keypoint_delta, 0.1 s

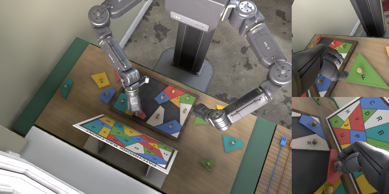R -58 1202 430, 0 100 0, 17 0 -99, 7, tips 13 30 105, 20 49 106, 5 50 106, -8 31 53, -17 33 46. L 245 1202 406, -1 100 0, 58 1 -81, 27, tips 12 -20 105, 20 -59 105, 6 -59 105, -8 -33 55, -18 -33 50. Base. Camera 1280, -1 92 38, 100 1 0

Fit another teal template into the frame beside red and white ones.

R511516497502499493500499506t500507498i500498499m500495498r500500500l501500500 L565501446515500507489500493t500500500i500500501m500500500r500500499l500500500 B500500500
